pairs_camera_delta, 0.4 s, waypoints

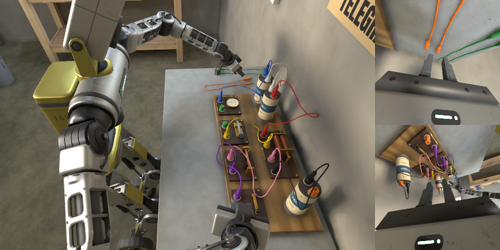R 134 205 597, 24 -10 97, -95 -22 21, 24. L 285 -280 1277, 62 35 70, -31 -71 63, 24. Base. Camera 845, -2 -66 -75

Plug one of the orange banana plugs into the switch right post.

R: position x=+0 y=+0 z=+0 | L: position x=+40 y=+20 z=+48 rotation rx=+0.0 ry=+0.9 rz=+1.2
